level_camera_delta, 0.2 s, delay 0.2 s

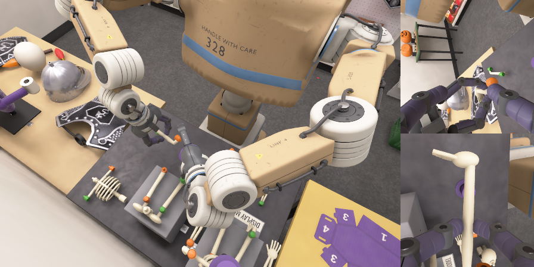R -114 624 363, 26 95 17, 62 -29 73, 6, tips 0 -11 146, 0 12 146. L -37 529 299, -23 47 85, 29 87 -40, 41, tips 0 29 146, 0 -28 147. Base. Camera 832, 0 86 51, 100 0 0

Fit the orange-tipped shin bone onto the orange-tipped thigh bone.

R506448484485460487494t500510496i500485494 L492494505502501499499t500500501i500500500 B500500500
